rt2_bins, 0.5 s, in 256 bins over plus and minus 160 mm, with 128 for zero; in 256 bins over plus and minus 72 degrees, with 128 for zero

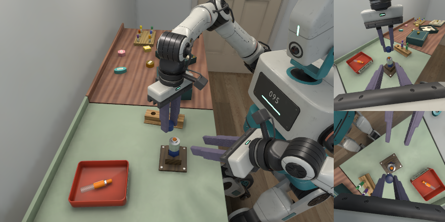R 490 -15 142, 0 -1 -100, 87 50 0, 28. L 430 98 158, 40 -71 -57, -87 -49 0, 42. Base. Camera 646 462 654, -22 -71 -67, -96 27 3

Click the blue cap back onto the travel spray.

0 121 148 116 128 128 128 227 128 128 128 128 128 128 171 128 128 128
